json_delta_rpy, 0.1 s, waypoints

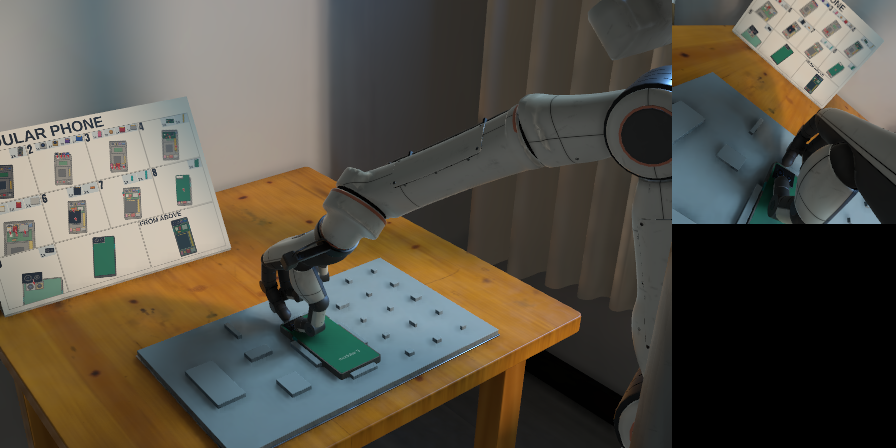R 549 302 771, 0 -1 -100, 96 29 0, 8, tips 24 45 155, 25 86 157, 9 64 89, -14 61 79, -32 59 72. Camera -494 671 1511, 82 -35 -45, -39 -92 0

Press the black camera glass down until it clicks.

{"arm": {"position": {"x": 0.5, "y": 0.0, "z": 0.0}, "rotation": {"roll": 0.3, "pitch": -0.3, "yaw": -2.0}, "grip": 0.00, "thumb": {"thumb_x": 1.3, "thumb_y": 7.9, "thumb_z": -3.3}, "index": {"index_x": 1.5, "index_y": -7.7, "index_z": -3.2}, "middle": {"middle_x": 0.0, "middle_y": -0.6, "middle_z": 0.1}, "ring": {"ring_x": -0.4, "ring_y": 0.4, "ring_z": 0.2}, "little": {"little_x": -0.3, "little_y": 0.0, "little_z": 0.3}}}
